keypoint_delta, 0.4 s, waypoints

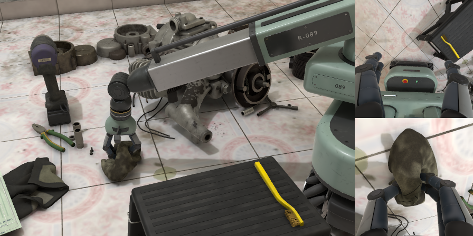R -195 850 1110, -9 99 4, -100 -9 -2, 12, tips 0 -17 142, 12 12 144, -12 11 144. L 338 370 526, 0 100 0, -85 0 53, 126, tips 0 75 145, 12 -74 147, -12 -74 147. Camera 895, -2 54 84, 100 3 0

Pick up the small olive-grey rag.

R543417484497499498520502499t500520491i500481494m500482494 L500500500501500499501500499
